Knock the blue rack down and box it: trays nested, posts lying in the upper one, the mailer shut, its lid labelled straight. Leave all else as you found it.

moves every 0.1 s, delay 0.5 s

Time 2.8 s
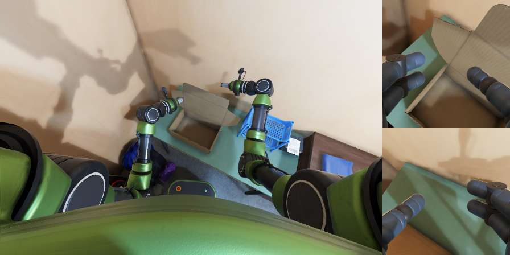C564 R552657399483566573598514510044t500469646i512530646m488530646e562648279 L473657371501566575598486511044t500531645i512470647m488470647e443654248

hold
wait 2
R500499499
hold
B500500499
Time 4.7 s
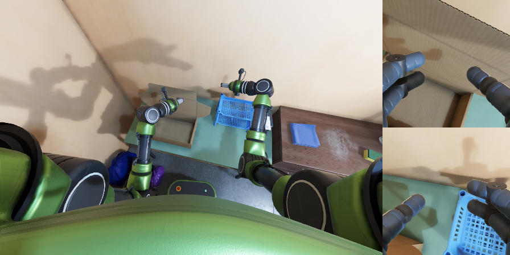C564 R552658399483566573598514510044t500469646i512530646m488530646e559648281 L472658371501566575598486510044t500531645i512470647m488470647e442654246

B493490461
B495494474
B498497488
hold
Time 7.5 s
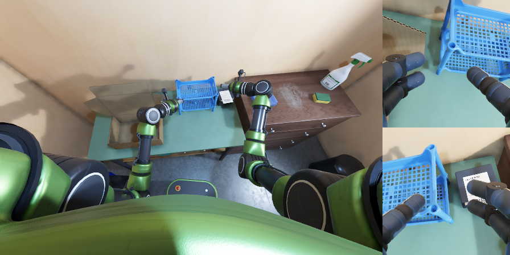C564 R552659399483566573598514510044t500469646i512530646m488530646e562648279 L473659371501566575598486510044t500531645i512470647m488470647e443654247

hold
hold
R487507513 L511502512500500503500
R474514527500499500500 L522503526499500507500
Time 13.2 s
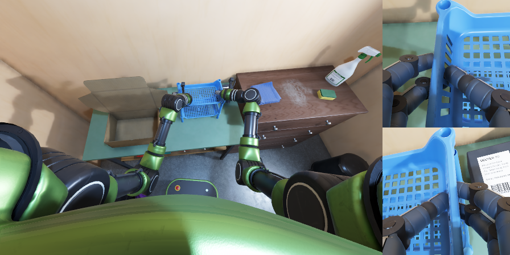C564 R542668392482567572598514512000t500496644i512512645m488508646e557652267 L482668384478565572597520512000t500506644i512482647m488497645e448654262

R501537447500501500500 L500537450500501500500
R501556466 L500556467
R501571480 L500571481
R501579489 L501579489499501501500
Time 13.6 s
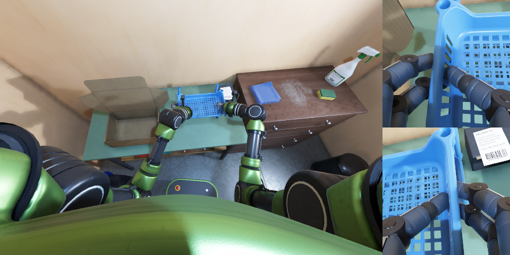C564 R543667367483566573599514510000t500497644i512512645m488508646e554654243 L483668361479565573597520510000t500506644i512482647m488497645e438654243

R501583494 L501583494
R500578496 L500578496t500483491i500522491
R500568497 L500568498
R500550498 L500550498
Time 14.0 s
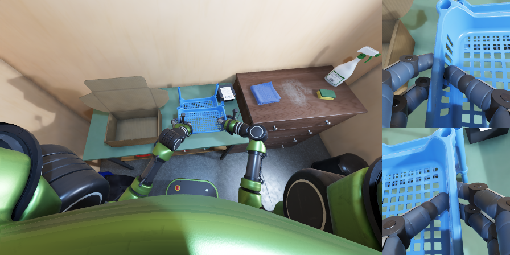C564 R544680351484566573599514509000t500497644i512512645m488508646e550653228 L483680346480565573598520509000t500506644i512482647m488497645e429651232

R500532499 L500532499
R500518499t500509496i500494498m500489496 L500517498t500491496i500511496m500506497
R500508499t500499500i500499500m500499500 L500509499t500499500i500501500m500501500
R500504499t500499500i500501500m500501500 L500504499t500501500i500499500m500499500
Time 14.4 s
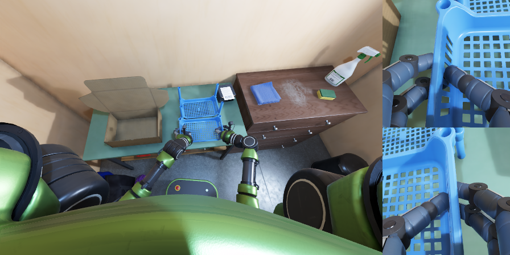C564 R544705349484566573599514509000t500497644i512512645m488508646e550653228 L483706343479565573597521509000t500506644i512482647m488497645e429651232

Rt500498500i500502500m500503500 L500502499t500503500i500498500m500497500
Rt500497499i500503499m500504499 Lt500504500i500497500m500497500
Rt500488500i500509500m500508500 Lt500511500i500493499m500488500
R500500500t500479500i500519500m500516500 L500500500t500521500i500485499m500480501
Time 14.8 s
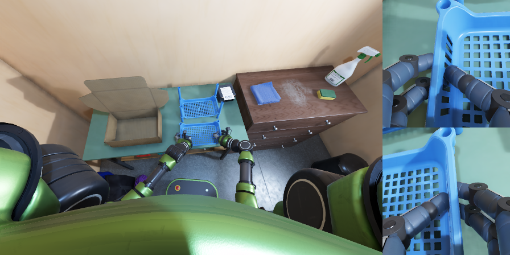C564 R544716349484566573599514509000t500496644i512512645m488508646e550653230 L483716343480565573597521509000t500507644i512482647m488497645e430651233

Rt500479501i500518501m500517501 Lt500518501i500488500m500480501
R500500499t500486501i500510501 Li500494500m500486501
Ri500501501 Li500501500
R500499499 L499498499i500503500
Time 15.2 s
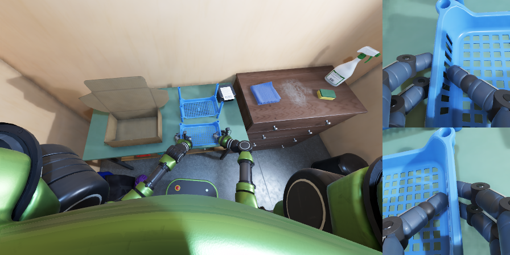C564 R544717349484566573599514509004t500492644i512515645m488512646e551653231 L483717343480566573597521508008t500511644i512479647m488493645e430651234

R502493498 L498490498t500501500m500498500
R504485497 L498480497t500496500i500504500m500504500
R505468496501500499500 L503464499501501499500i500505500
R504454497502500499500i500498500m500499500 L510453505501502497500t500495500i500505500
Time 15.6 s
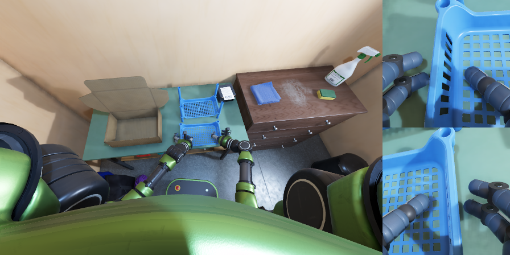C564 R544717349484566573599514509041t500472645i512532646m488527647e551653231 L483718343480566573597521508042t500529645i512467647m488473646e430651234

R504447510506500497500 L524454523500503494500t500496500i500505500m500504500
R504447526510499496500 L538463543500505492500i500502500m500502500
R504450541514499494500 L548472558500506490500t500492498i500506499m500506499
R504454549516499493500 L552478564500507489500t500498500i500502500m500501500
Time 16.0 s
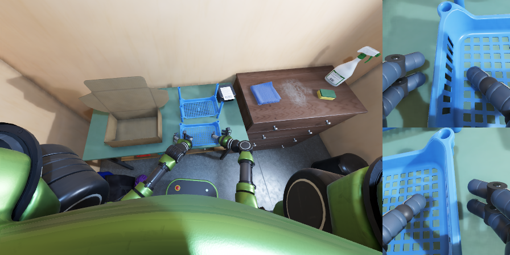C564 R545716348484566573599514509044t500469645i512531647m488529647e550653230 L483715343480566573597521508042t500530645i512470647m488471646e430651233

R504459548515499494500 L550483566500506489500t500502500i500501500
R503463542514499494500 L546489566501506490500t500499501i500503500m500502500
R501474527 L534503566501504493500t500497501i500504501m500505501
R500485514 L523519566500503495500i500504500m500504500
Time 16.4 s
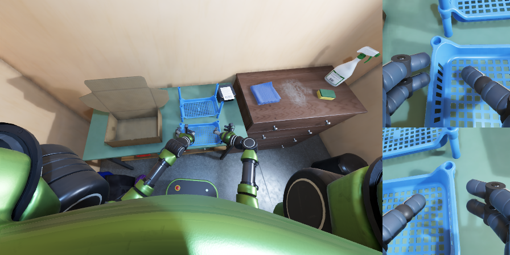C564 R546698353486562578599510510042t500469645i512529647m488529647e550653231 L491701352487566574599515505031t500524645i512476647m488477646e436653241

R500494504 L513530561t500495500i500505500m500504500
L506532553t500495500i500506500m500505500
L501524535t500495500
L499513518t500495500i500505500m500505500
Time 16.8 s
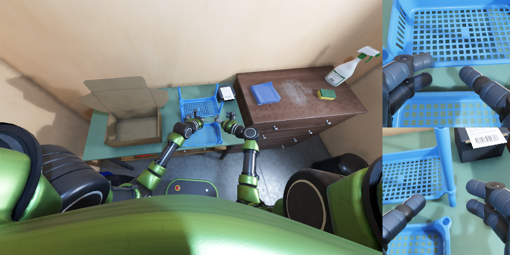C564 R547685367489549586599501512042t500469645i512529647m488529647e552654238 L507696372499567574600503498025t500522645i512479646m488479646e447654259

Lt500495500i500506500m500505500
Lt500495500i500506500m500505500
Lt500495500i500506500m500505500
Lt500495500i500506500m500505500
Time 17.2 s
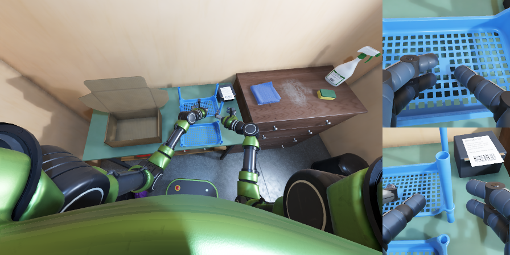C564 R547683370489547587599500512042t500469645i512529647m488529647e553654238 L512705392503567574600500496014t500516646i512485647m488485647e455651276

R499504507 L500506501t500496500m500505500
R497511520 L500517503t500494497i500505498m500504498
R496515528t500505500i500494500m500494500 L500525504t500487494i500510495m500510496
R496515528 L500525503t500482490i500514492m500513493
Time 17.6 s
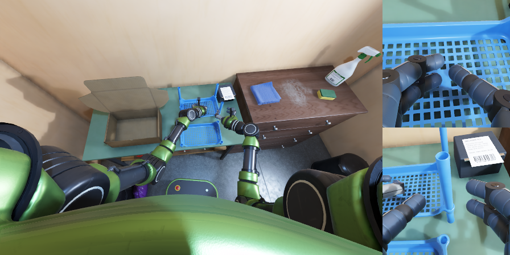C564 R548683370489547588599500512042t500469645i512529647m488529647e553654238 L512707395503567574600500496002t500510646i512491647m488490647e456650278

R497510520t500505500i500494500m500494500 L499519501t500486493i500512494m500511495
R498505511t500505500i500494500m500494500 L499511499t500494497i500506497m500505498
R499503505t500505500i500494500m500494500 Lt500501500i500501500m500498501
Rt500505500i500494500m500494500 Lm500498502
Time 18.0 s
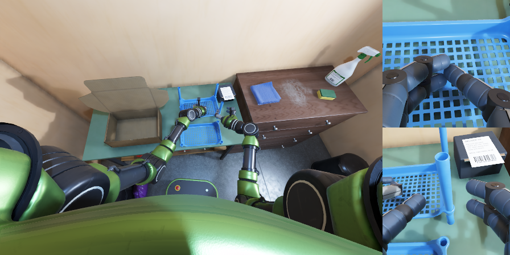C564 R547684372490547588599500512042t500469645i512529647m488529647e553654241 L512709395503567574600500496000t500505645i512495647m488495646e456650279

R500502503t500505500i500494500m500494500 Li500501500
Rt500505500i500494500m500494500 Lm500498502
R500501502t500505500i500494500m500494500
Rt500505500i500494499m500494499 Lt500499499m500497502
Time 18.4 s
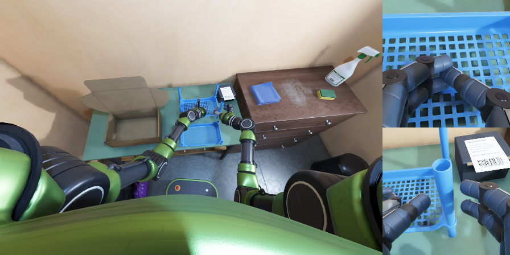C564 R546688380489547588599500512028t500476645i512521647m488521647e555654249 L512714397503566575600500496000t500503644i512497646m488498644e458649283

Rt500505500i500499499m500499499
Rt500508497i500493497m500493497 Lt500499500
Rt500516492i500486494m500486494
Rt500522488i500480491m500481491 Lt500499500
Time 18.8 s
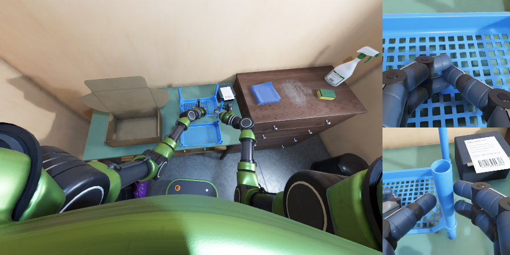C564 R546689381489547588599500512015t500482645i512514647m488514647e555654250 L512714398503566575600500496000t500504644i512496646m488498643e458649283

Rt500521489
Rm500481492
Lt500500499m500496503
hold
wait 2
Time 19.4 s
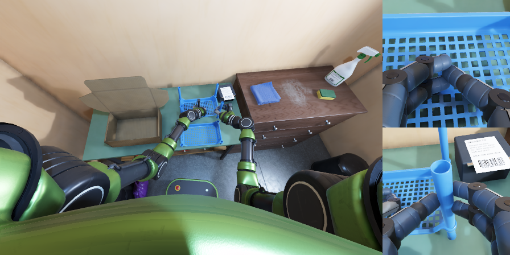C564 R546689381490547588599500512009t500486645i512512647m488512646e555654250 L512714398503566575600500496000t500505644i512497646m488498643e458649283

R500494501
R500488500
R500480501
R499475499500500501500
R494481495494505506500
R490490490487511512500 Li500502499
R485502485479517519500
R482511482474521523500
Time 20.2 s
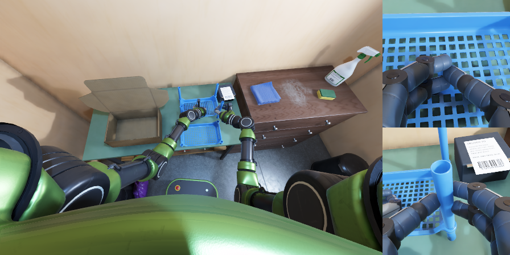C564 R547687382490547588599500512008t500486644i512512647m488512646e555654250 L512714397503566575600500496000t500505643i512497646m488498643e458649283

R480516480472523525500
R480518480471524526500 Lm500495503
R480520479471524526500 Lt500500501
R481520480470524526500
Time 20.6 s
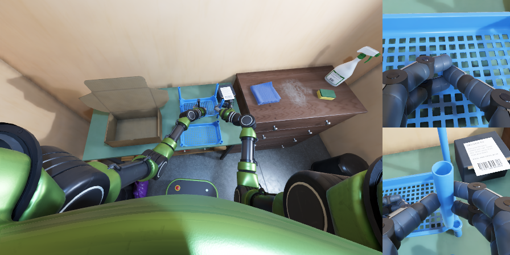C564 R544682379492556582599511502008t500486644i512512647m488512646e555654248 L512714398503566575600500496000t500505644i512497646m488498643e458649283

R481521480470524526500 Lt500500501
R481521480470525527500 Lt500500499
R481521480470525527500 Lt500500499
R481523480471524526500
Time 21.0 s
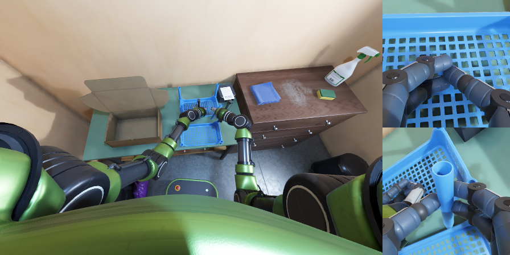C564 R539687373493575566591531474008t500486644i512512647m488512646e554655246 L512714398503566575600500496000t500506644i512497646m488498643e458649283

R482530483473522524500
R483538487475520521500 Li500501500
R484547492480517518500
R487550496484513514500
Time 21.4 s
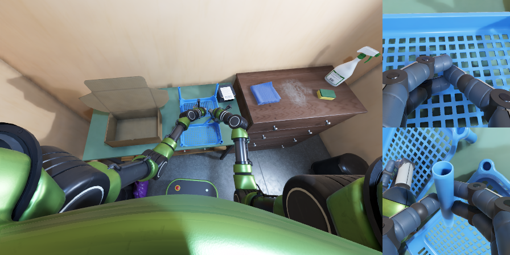C564 R533695366483590541569540440008t500486644i512512647m488512647e554655247 L512714398503566575600500496000t500506644i512497646m488498643e458649283

R491542498490508509500
R495528499t500515493i500486494m500486494
R498514499t500505498i500495498m500495498
R499507499t500499500i500501500m500501500
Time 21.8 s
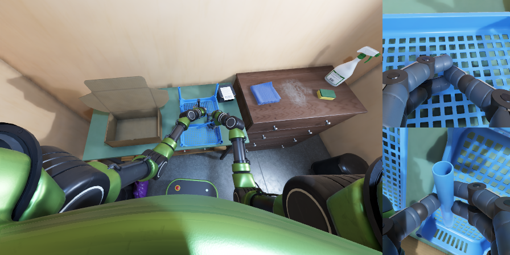C564 R526707360465592517538531413008t500486644i512512647m488512647e554654249 L512714398503566575600500496000t500506644i512498646m488498643e458649283

Rt500498500i500502500m500502500
R500502500t500497500i500503500m500503500
Rt500497500i500504500m500504500
R500501500t500494500i500507500m500507500
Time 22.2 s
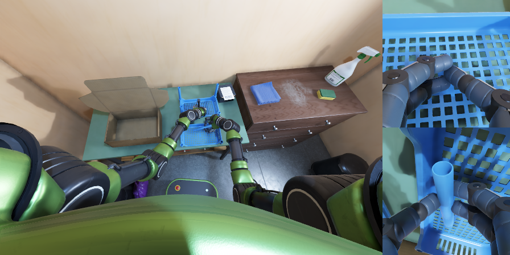C564 R524717360458590512530526408009t500486644i512512647m488512647e554654252 L512714397503566575600500496000t500506644i512498646m488498643e458649283

Rt500496501i500507500 Lt500499500
Ri500507500
Rt500497501i500506501
Ri500506501
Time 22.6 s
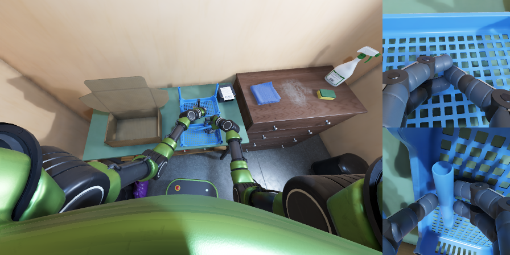C564 R523719359458590512530526408015t500483645i512515647m488514647e554654253 L512714398503566575600500496000t500506644i512498646m488498643e458649283

hold
R501493500501499499500t500497501i500506501
R502480500503497498500
R506461501508493494500i500503501
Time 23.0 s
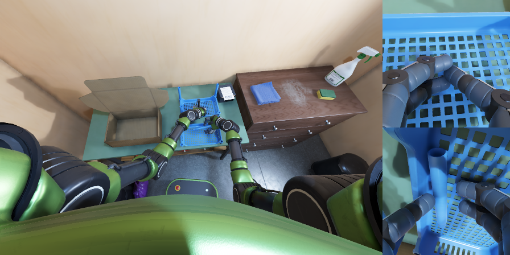C564 R524719360458590512530526408023t500480645i512519646m488520647e554654253 L512714398503566575600500496000t500506644i512498646m488498643e458649283

R511443501515486489500t500501500i500498500
R516438505521480483500t500493500i500505500m500508500
R521445510526477479500i500505500
R524457516529475476500
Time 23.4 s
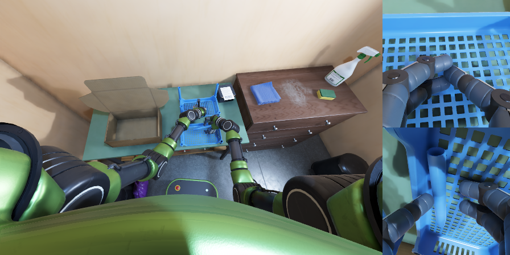C564 R524717360459590513531527409028t500477646i512524647m488521647e554654252 L512714398503566575600500496000t500506644i512498646m488498643e458649283

R526467520532474475500
R526472522533474474500
R527475523533474474500
R526477525533474474500
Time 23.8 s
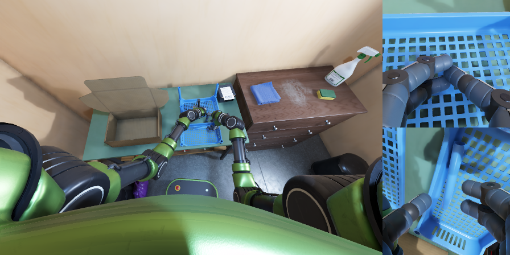C564 R528699361470592525552537423038t500472646i512527647m488526647e554655248 L512714398503566575600500496000t500506644i512498646m488498643e458649283

R526479528532474474500
R521484536531476476500
R515489547528478478500
R507498560525480481500
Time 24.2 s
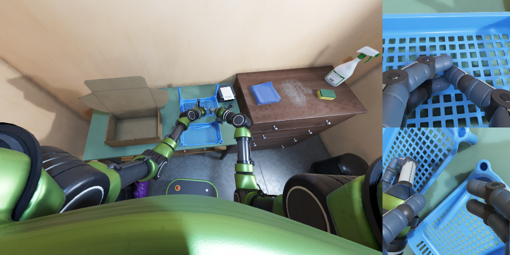C564 R537689368485585550581540456042t500470646i512529647m488529647e554655247 L512714398503566575600500496000t500506644i512498646m488498643e458649283

R501504572521483483500
R496510578518485485500 Lm500496503
R493513578516487487500
R493513566512490490500t500506500i500494500m500495500
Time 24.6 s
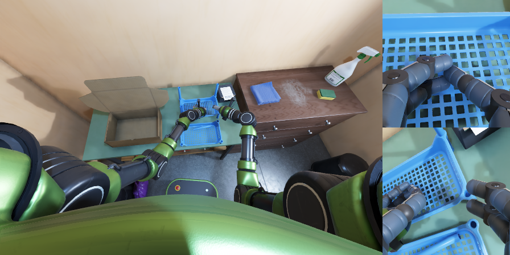C564 R545683380489567573597524493042t500470646i512529647m488529647e555654253 L512714398503566575600500496000t500506644i512498646m488498643e458649283

R493512548
R495509530503497497500t500506500i500494500m500494500
R497506515t500507500i500494500m500494500
R499503507t500506500i500494500m500494500
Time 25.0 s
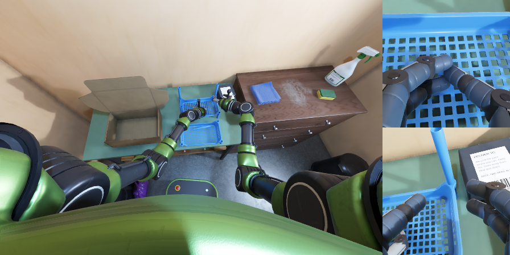C564 R544685404485552584599506514042t500470646i512529647m488529647e558650274 L512714397503566575600500496000t500506644i512498646m488498643e458649283

R499501503t500506500i500494500m500494500
R499501502t500507500i500494500m500494500
Rt500506500i500494500m500494500
R500501501t500507500i500494500m500494500
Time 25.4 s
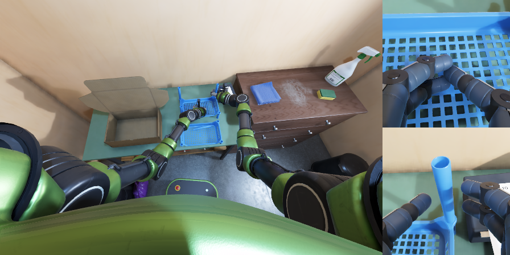C564 R542689416482547586598500520028t500477646i512522647m488522647e559644288 L512714397503566575600500496000t500506644i512498646m488498642e458649282

Rt500501500i500494500m500494500
Rt500506497i500496498m500496498
Rt500515492i500490495m500490495
Rt500524488i500485493m500485493
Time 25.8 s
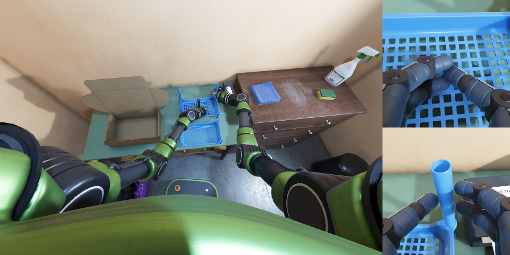C564 R542689418482547586598500520014t500485646i512515647m488515647e559644289 L512714397503566575600500496000t500506644i512498646m488498642e458649282

Rt500525487i500483492m500483492
R500499500t500524488
R500494500t500523488
R500488500
R500479500501500500500
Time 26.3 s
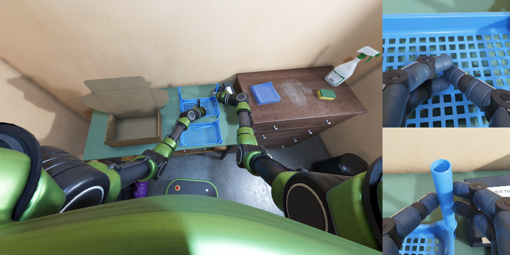C564 R542689418482547586598500520010t500486645i512513647m488513646e559644290 L512714397503566575600500496000t500506644i512498646m488498642e458649282

R501471496500501500500
R502476477496504503500
R504482456492507507500
R507490435488510511500
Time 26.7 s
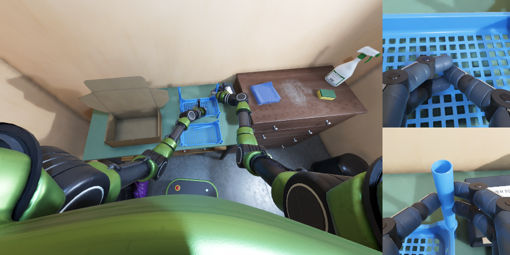C564 R542689418483548586598500520009t500487645i512513646m488513646e559644289 L512714397503566575600500496000t500506644i512498646m488498642e458649282

R508495423485513513500
R506500421483515514500
R501505423481517516500
R495511431478519519500
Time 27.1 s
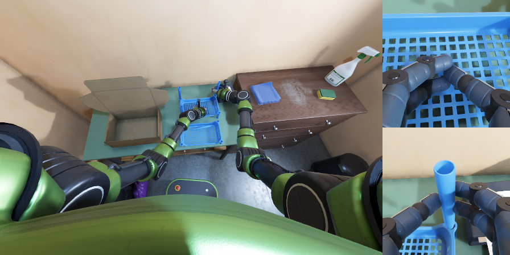C564 R543681412484550585599503516008t500488645i512513646m488513646e559647282 L512714397503566575600500496000t500506644i512498646m488498642e458649282

R488516438475521521500
R482521446472523523500t500521489i500482491m500482492
R478524450470525524500
R476527454469526525500
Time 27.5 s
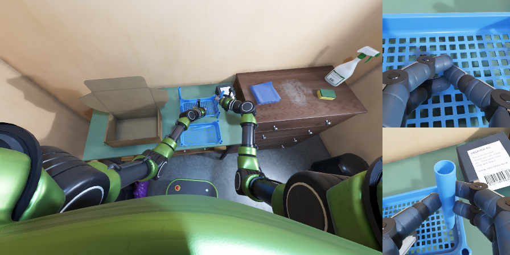C564 R545680388489563577598519499008t500488645i512513646m488513646e556653260 L512714397503566575600500496000t500506644i512498646m488498642e458649283

R475527455469526526500
R475528455469526526500
R475529456469526526500
R476535462471525524500
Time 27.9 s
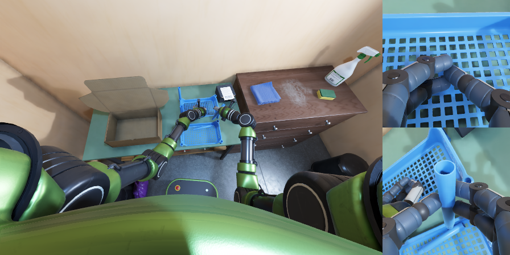C564 R541687369488580559587537467008t500488644i512513646m488513646e554655245 L512714398503566575600500496000t500506644i512498646m488498642e458649283

R478543469473523522500
R481551480478519518500
R484554489482515515500
R490544496489509509500 Lm500495504
